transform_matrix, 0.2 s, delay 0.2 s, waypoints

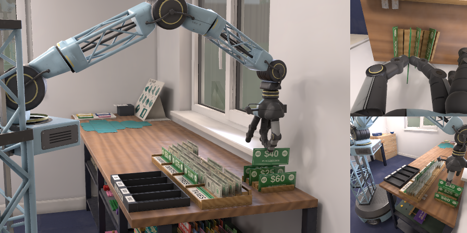R 766 -478 162, 0 0 -100, 59 81 0, 0, tips 0 -11 175, 30 112 167, 0 10 177, -30 112 167. Base. Camera -819 -1223 539, 79 59 -15, 60 -80 0
matrix: -0.807 0.591 0.001 0.766 0.591 0.807 0.004 -0.478 0.001 0.004 -1.000 0.162; gripper: 0.000; thumb: 0.000 -0.011 0.175; index: 0.030 0.112 0.167; middle: 0.000 0.010 0.177; ring: -0.030 0.112 0.167
base: 0.000 0.000 0.000

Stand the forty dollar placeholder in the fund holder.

matrix: -0.806 0.592 -0.002 0.766 0.592 0.806 0.006 -0.478 0.005 0.004 -1.000 0.182; thumb: 0.000 0.000 0.170; index: 0.030 0.098 0.175; middle: 0.000 -0.010 0.167; ring: -0.030 0.098 0.176
